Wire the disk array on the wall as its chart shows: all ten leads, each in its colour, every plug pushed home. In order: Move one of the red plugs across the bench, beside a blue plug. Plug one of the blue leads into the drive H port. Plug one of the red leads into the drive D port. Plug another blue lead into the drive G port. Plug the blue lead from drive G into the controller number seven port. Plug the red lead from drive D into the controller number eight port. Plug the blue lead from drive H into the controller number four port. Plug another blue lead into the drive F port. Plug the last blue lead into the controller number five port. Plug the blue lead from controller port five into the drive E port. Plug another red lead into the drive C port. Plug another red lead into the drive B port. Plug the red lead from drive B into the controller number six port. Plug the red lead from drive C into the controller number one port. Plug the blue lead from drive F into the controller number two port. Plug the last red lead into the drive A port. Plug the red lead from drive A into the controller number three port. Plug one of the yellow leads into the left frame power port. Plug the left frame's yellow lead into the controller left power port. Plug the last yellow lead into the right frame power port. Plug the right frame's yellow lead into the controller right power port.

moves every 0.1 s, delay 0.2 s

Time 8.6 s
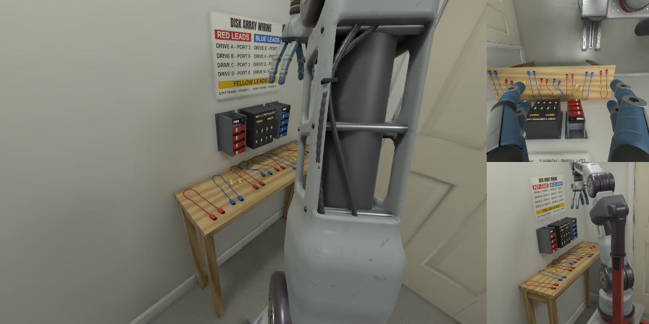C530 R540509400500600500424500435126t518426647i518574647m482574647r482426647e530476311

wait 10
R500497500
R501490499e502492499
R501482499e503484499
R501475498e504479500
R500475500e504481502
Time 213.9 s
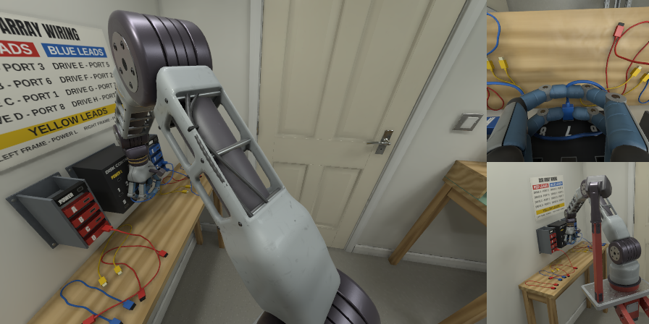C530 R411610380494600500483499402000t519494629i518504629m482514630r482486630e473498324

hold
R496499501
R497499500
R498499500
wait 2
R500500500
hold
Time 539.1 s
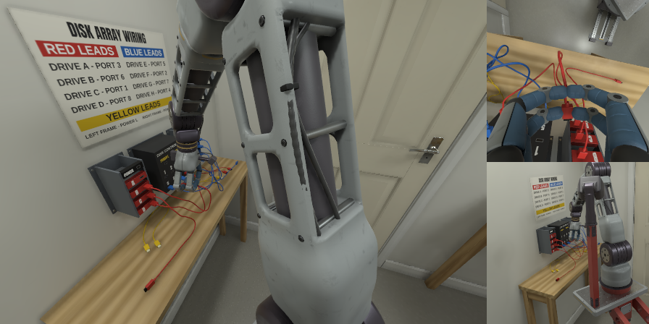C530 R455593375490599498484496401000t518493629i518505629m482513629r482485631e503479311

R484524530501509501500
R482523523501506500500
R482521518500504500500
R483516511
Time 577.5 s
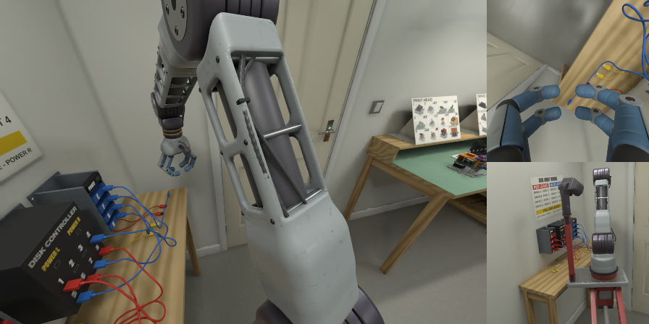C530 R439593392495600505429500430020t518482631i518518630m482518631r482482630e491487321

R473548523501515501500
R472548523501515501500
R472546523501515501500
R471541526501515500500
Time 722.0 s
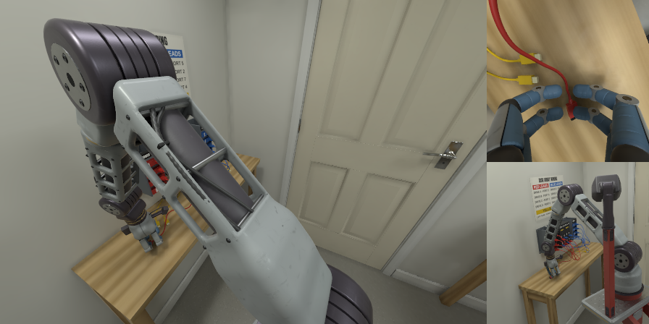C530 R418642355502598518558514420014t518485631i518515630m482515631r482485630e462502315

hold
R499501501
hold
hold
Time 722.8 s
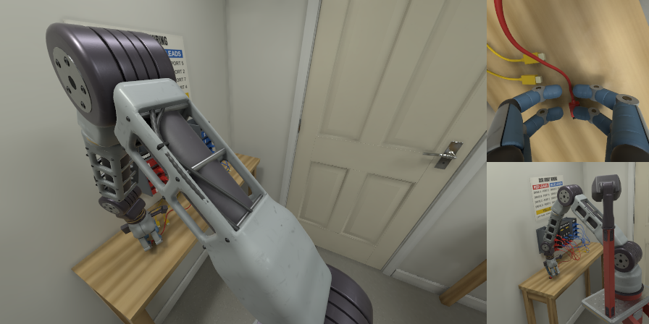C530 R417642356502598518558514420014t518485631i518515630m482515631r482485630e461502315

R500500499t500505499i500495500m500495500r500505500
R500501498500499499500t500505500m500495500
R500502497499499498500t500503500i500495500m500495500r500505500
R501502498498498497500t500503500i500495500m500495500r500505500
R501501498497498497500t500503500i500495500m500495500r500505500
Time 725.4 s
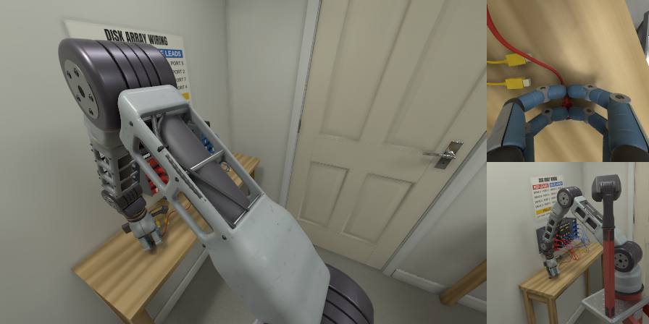C530 R419643354508600506556500417004t518489631i518510631m482510629r482490629e460505318

hold
Rt500498500i500502500m500504502r500496502
Ri500503500m500505502r500496502
R500502500r500496502
Ri500501500
R500503500
hold
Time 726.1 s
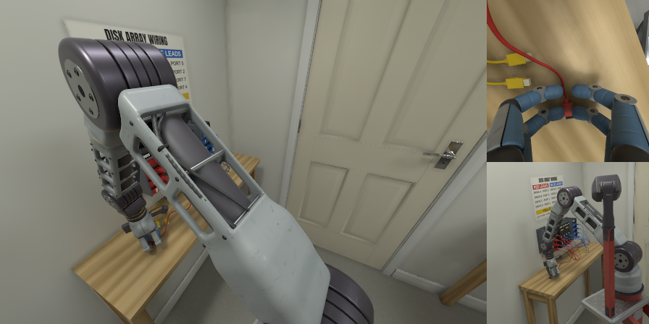C530 R419643354508600506556500417012t518486630i518514631m482514630r482486630e460505318

Rm500503503r500501499
Rr500502499
Rm500504504
hold
hold
Rm500504504
Rm500504505
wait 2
R501502500499500498500
R500502500498500498500
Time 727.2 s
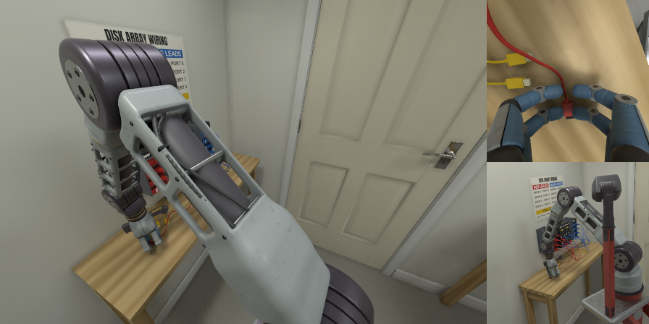C530 R419643354508600506556500417012t518486630i518514631m482514630r482486631e460505318

R500502500498500497500
R500502500498500498500
Rm500505504
R501502500499500499500
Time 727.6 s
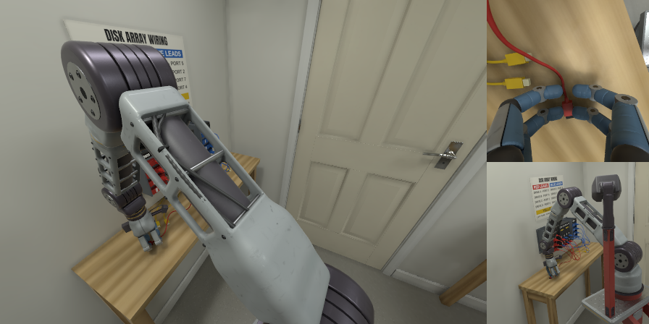C530 R419643354510599503556496417012t518486630i518514631m482514631r482486631e460506319

hold
hold
R501503499m500504503
hold
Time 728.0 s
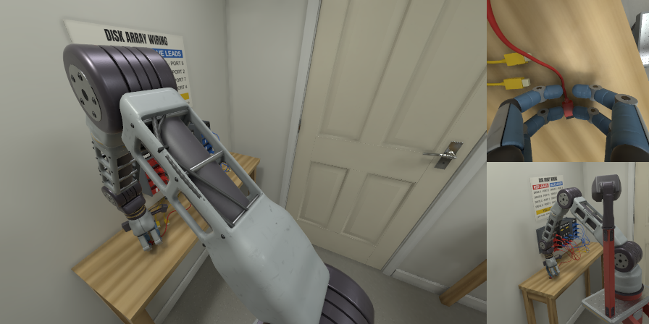C530 R419643354511599501556495418012t518486630i518514631m482515631r482486631e460506320

R501503499501500500500
Rm500498498
R500499500502500500500m500496497
R500500500
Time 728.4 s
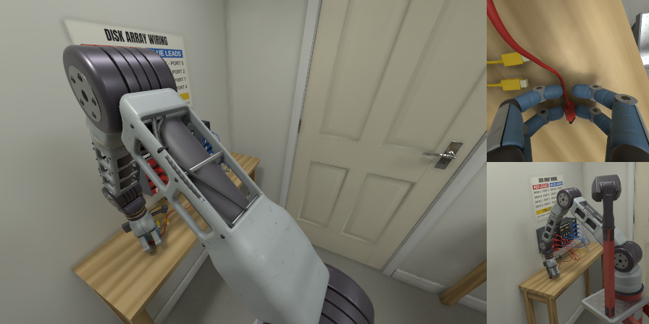C530 R419644353511599502556495418012t518486630i518514631m482518634r482486631e460506319

R500500499501500501500
Rm500499499
hold
R500500501
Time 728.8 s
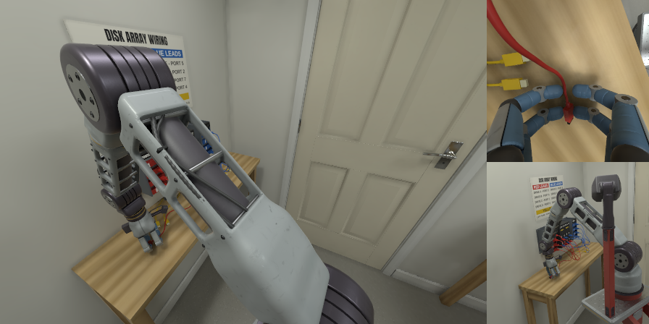C530 R419644353510599503556497417012t518486630i518514631m482514631r482486631e460506319

hold
hold
hold
hold
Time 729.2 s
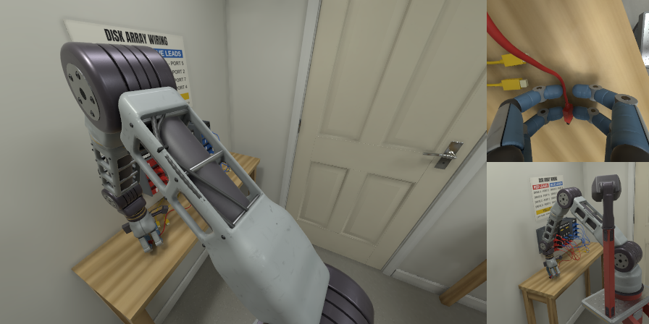C530 R419644354510599503556497417012t518486630i518514631m482514631r482486631e460506319

R500499500
R500499501502499501500
R499498502503499501500
R499497503503499502500
R499497503504499502500
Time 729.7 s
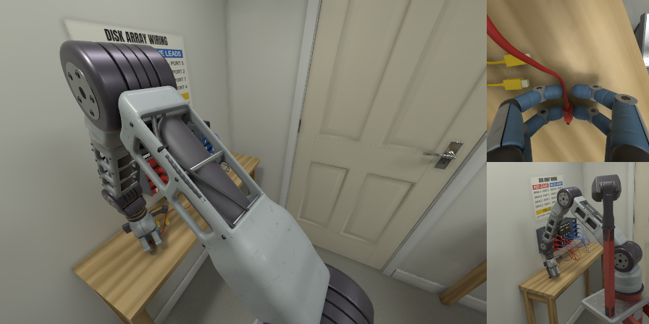C530 R419643354509599506557499418012t518486630i518514631m482514631r482486631e460505318

R499497503505498502500
R498498502505498502500
R498498503505498503500
R498498502
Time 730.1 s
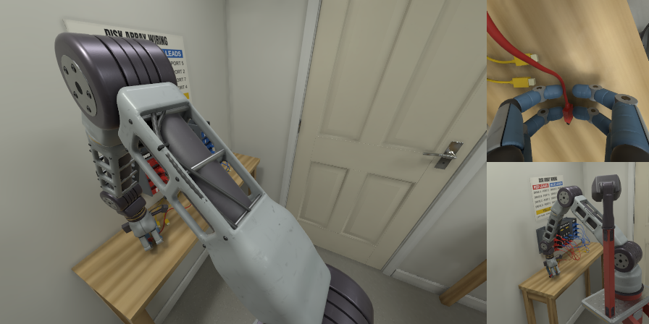C530 R418642355506599512559506419012t518486630i518514631m482514631r482486631e461504317

R498499503502499501500
R497499503
R497500503
R498500503
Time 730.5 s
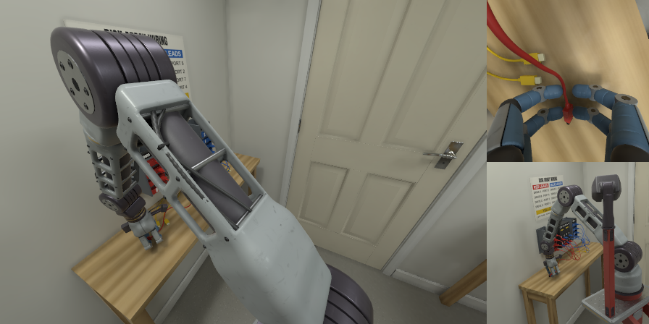C530 R417642357504599515560510421012t518486630i518514631m482514631r482486631e461503316

R499501502
hold
hold
hold
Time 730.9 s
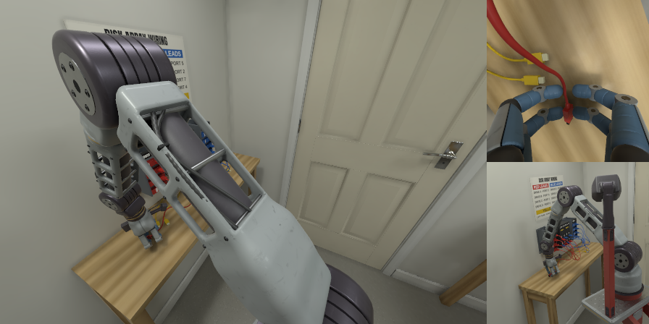C530 R417642357504599515560510421012t518486630i518514631m482514631r482486631e461503317

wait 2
R501500499499500499500
R503501497497499498500
R506501495494498495500
R508501493491497493500
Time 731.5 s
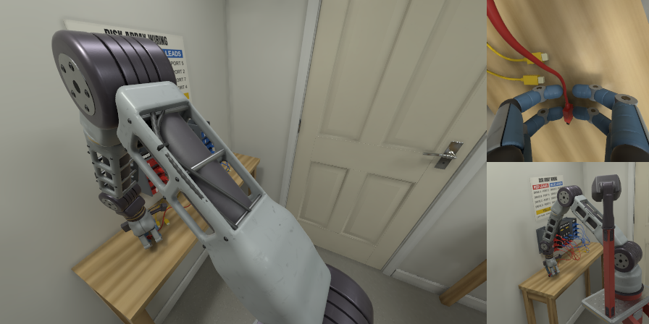C530 R417642357505599514560509421012t518486630i518514631m482514631r482486631e461504317

R508501492490497493500
R508502492491497493500
R507502492492497493500
R507503492493498494500
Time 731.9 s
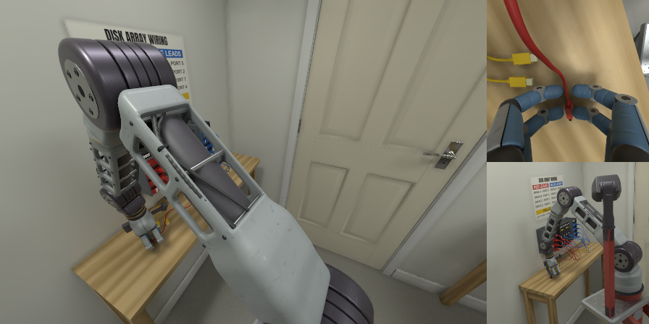C530 R420642354513599503563494423012t518486630i518514631m482514631r482486631e460506319

R507503493494498495500
R507502494494498495500
R505501495495499496500
R503501497497499497500
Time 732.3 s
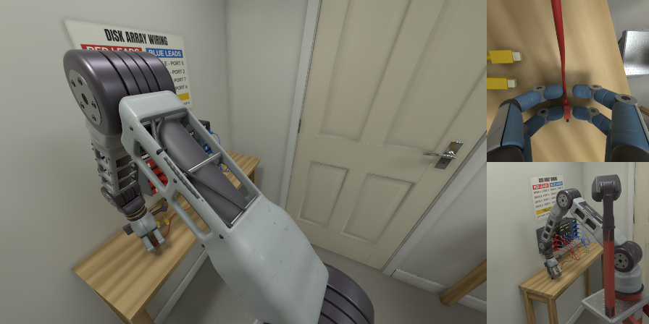C530 R424643350521598494565481426012t518486630i518514631m482514631r482486631e458508320

R502501498
hold
hold
hold
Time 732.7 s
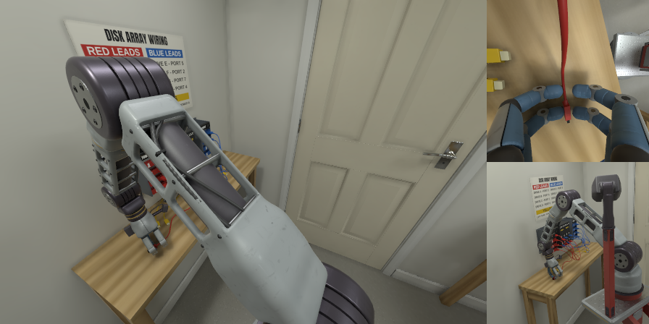C530 R425644349525596491565476428012t518486630i518514631m482514631r482486631e458509321

hold
Rt500498500i500502500m500501500r500499500
Rt500495500i500505500m500505500r500495500
Rt500494500i500506500m500506500r500494500
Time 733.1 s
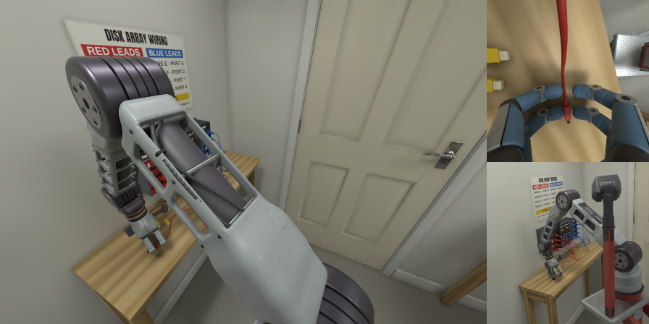C530 R425644349525596491565476428013t518486630i518514631m482514631r482486631e458509321

Rm500505500
hold
hold
hold
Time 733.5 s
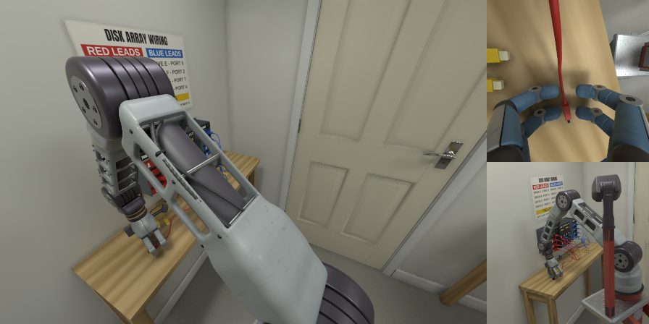C530 R425644349525596491565476428024t518480630i518520631m482520631r482480631e458509321

R500498500501500501500
R500495500503500503500
R501491499508500507500
R501489497511501510500
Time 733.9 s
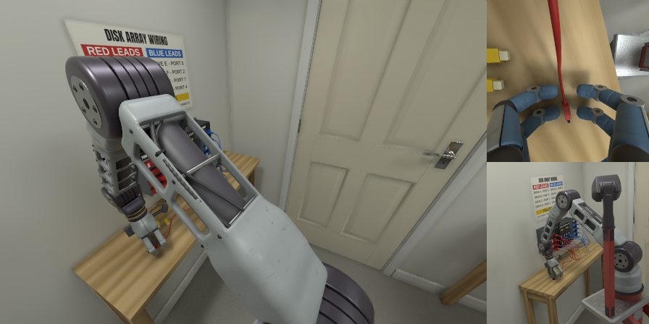C530 R425643349524597492565478428025t518479630i518520631m482520631r482480631e459508320

R501490496511500510500
R501494497508500508500
R501497498505500504500
hold
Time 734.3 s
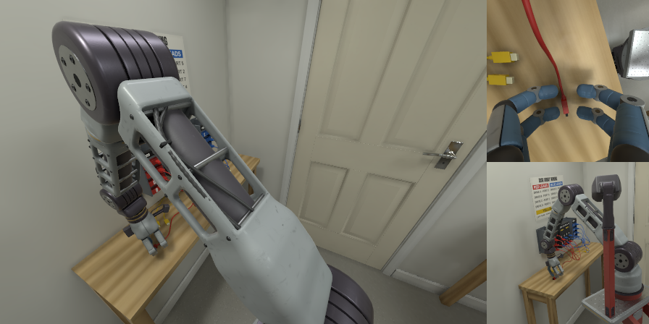C530 R425640348512599505567496426025t518479630i518520631m482520631r482480631e464500314

R499500500
hold
hold
hold
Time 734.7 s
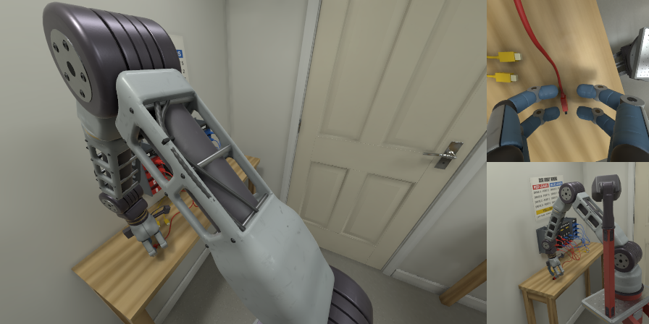C530 R425639348509599508567500425025t518479630i518520631m482520631r482480631e464499313

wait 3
R500501503503499503500t500504500i500497500m500497500r500504500
R500502505506498506500t500503500i500497499m500497499r500503499
R500503506507498507500t500505498i500494497m500494497r500506497
R499505506506498507500t500501500i500498500m500498500r500501500
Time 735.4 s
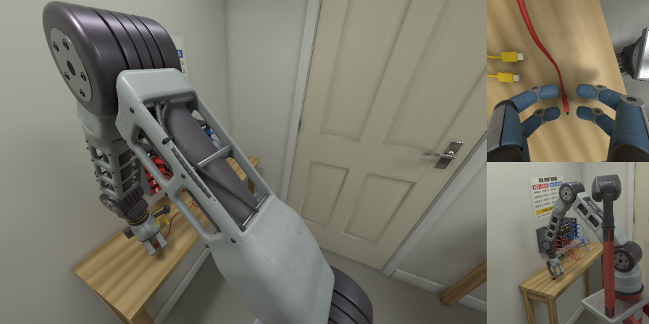C530 R425639349505599512568505426020t518482631i518518630m482518631r482482631e465498313

R498506504504498504500t500500499i500498500m500498500r500502500
R498506502t500499501i500501501m500501501r500499501
R497503502i500501501m500501501
R497501502t500500501m500501501
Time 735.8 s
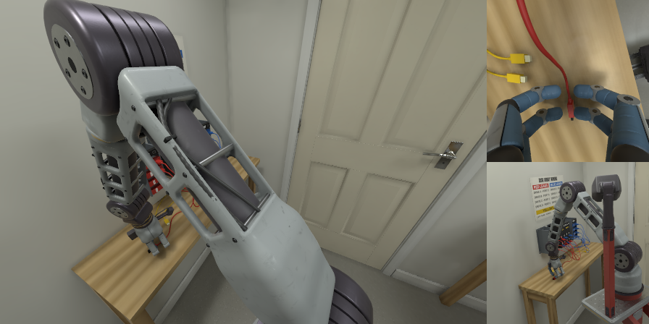C530 R424642351499598518569514429016t518483630i518516630m482516630r482484630e465498313

R497500503
R497500503
R497499503
R496499502
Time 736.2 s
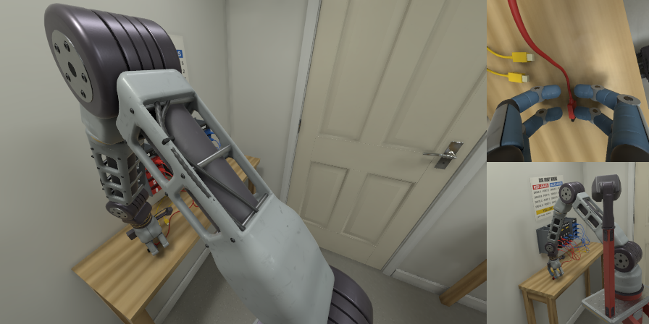C530 R423642353499598518569514429017t518483631i518516631m482517631r482484630e464499314

R496499503
R497500503
R497500503
R497500503
